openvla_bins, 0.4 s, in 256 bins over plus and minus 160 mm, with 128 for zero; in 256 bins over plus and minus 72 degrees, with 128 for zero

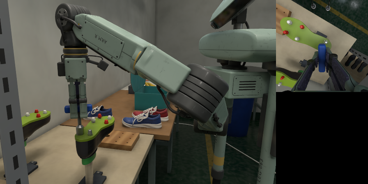R -166 52 601, 0 98 20, 23 20 -95, 16. Camera 420, 0 -98 -21

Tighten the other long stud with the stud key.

128 123 127 128 109 124 1
